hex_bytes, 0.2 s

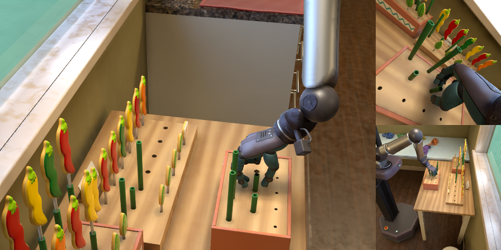R 158 749 898, 2 100 2, -98 2 17, 26, tips 14 24 124, 23 66 125, 6 65 124, -10 41 63, -22 39 58. Base. Camera 863, 1 56 83, 100 -2 0

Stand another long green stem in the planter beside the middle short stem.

800800800800800800BC980481A8028057E480680080A80C8017FF8167FE80080C800800800
